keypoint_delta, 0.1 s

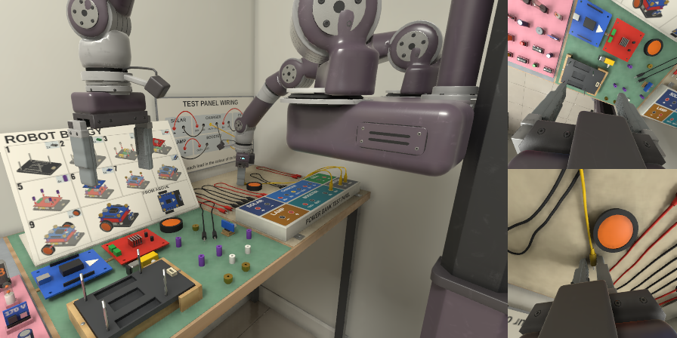R -50 341 1029, -8 100 5, 2 5 -100, 19. L -221 125 437, -1 100 0, 47 0 88, 94. Base. Camera 358, 0 27 96, 100 -1 0

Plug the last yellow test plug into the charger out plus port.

R503501512500499499500499499 L500500500 B500500500
